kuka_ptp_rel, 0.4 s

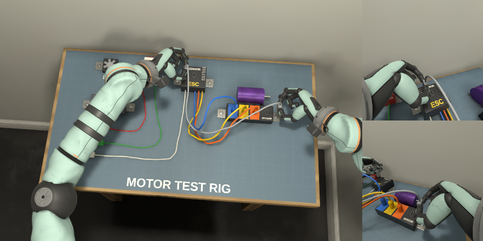R joints 92 78 -71 87 -76 37 -152, 688 -217 59, 3 71 -70, 100 -3 2, 4, tips 15 26 91, 15 48 92, 5 38 53. L joints 101 36 -62 47 111 -47 51, 781 13 68, -2 -73 -69, -100 4 -2, 4, tips 15 -27 90, 17 -49 92, 5 -38 52. Torso joints 111. Base. Camera 343 9 979, 31 1 -95, 3 -100 -1

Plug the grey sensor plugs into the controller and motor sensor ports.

R: PTP_REL {A1 0.32, A2 -0.04, A3 -0.23, A4 0.39, A5 -0.56, A6 -0.17, A7 0.92}
R: GRIP(0.0)
R: SET_middle({middle_x 0.0, middle_y 0.0, middle_z 1.1})
L: PTP_REL {A1 -0.15, A2 0.58, A3 -0.20, A4 1.07, A5 -0.33, A6 0.18, A7 0.67}
L: GRIP(0.0)
